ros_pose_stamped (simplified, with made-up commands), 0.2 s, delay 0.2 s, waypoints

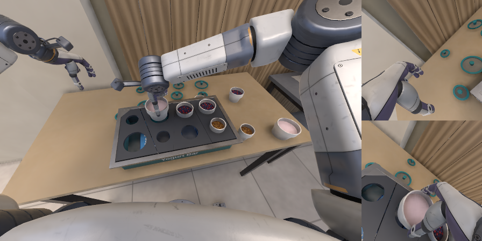R 498 131 174, 0 0 -100, 96 27 0, 96, tips 15 -9 124, 24 103 125, 6 101 125, -10 42 56, -22 42 51. L 561 440 237, 0 0 -100, -100 -7 0, 80, tips 15 1 124, 23 -94 125, 6 -94 126, -10 -40 66, -21 -40 59. Base. Camera 126 4 535, 62 4 -78, 6 -100 0
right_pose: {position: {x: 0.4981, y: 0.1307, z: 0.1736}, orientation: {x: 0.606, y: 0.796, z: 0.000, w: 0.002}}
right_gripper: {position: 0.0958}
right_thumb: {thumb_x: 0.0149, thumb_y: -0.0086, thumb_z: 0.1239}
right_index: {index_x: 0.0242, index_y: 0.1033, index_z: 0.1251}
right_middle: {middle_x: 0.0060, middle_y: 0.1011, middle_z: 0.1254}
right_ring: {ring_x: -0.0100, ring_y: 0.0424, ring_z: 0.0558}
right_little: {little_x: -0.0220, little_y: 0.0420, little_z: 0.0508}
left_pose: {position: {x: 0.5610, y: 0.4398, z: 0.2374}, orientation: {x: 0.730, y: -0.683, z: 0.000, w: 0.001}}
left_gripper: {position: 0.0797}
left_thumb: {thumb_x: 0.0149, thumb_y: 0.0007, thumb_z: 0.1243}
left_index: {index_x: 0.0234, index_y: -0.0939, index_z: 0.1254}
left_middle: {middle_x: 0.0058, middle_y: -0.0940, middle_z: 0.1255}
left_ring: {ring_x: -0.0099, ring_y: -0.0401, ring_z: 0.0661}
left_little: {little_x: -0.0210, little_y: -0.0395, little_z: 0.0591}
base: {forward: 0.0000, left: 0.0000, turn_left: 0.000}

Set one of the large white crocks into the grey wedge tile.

right_pose: {position: {x: 0.4982, y: 0.1292, z: 0.1602}, orientation: {x: 0.608, y: 0.794, z: -0.003, w: -0.001}}
right_gripper: {position: 0.0811}
right_thumb: {thumb_x: 0.0149, thumb_y: 0.0164, thumb_z: 0.1269}
right_index: {index_x: 0.0227, index_y: 0.0906, index_z: 0.1280}
right_middle: {middle_x: 0.0060, middle_y: 0.0874, middle_z: 0.1254}
right_ring: {ring_x: -0.0100, ring_y: 0.0434, ring_z: 0.0558}
right_little: {little_x: -0.0216, little_y: 0.0420, little_z: 0.0507}
left_pose: {position: {x: 0.5608, y: 0.4401, z: 0.2367}, orientation: {x: 0.736, y: -0.677, z: 0.000, w: -0.001}}
left_gripper: {position: 0.0793}
left_thumb: {thumb_x: 0.0148, thumb_y: 0.0004, thumb_z: 0.1243}
left_index: {index_x: 0.0234, index_y: -0.0936, index_z: 0.1254}
left_middle: {middle_x: 0.0058, middle_y: -0.0942, middle_z: 0.1255}
left_ring: {ring_x: -0.0100, ring_y: -0.0401, ring_z: 0.0657}
left_little: {little_x: -0.0207, little_y: -0.0396, little_z: 0.0592}
